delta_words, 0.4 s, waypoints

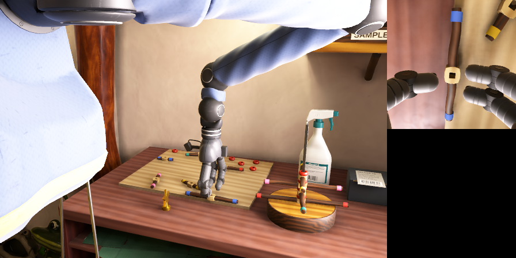R 53 485 1025, 0 100 -1, 37 0 93, 31, tips 0 -28 159, 15 26 160, -15 26 160. Base. Camera 524, 0 27 96, 100 0 0

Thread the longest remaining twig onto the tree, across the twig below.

R right 1 down 21 tipleft 1 open 1t500500500i500499500m500500500 B500500500
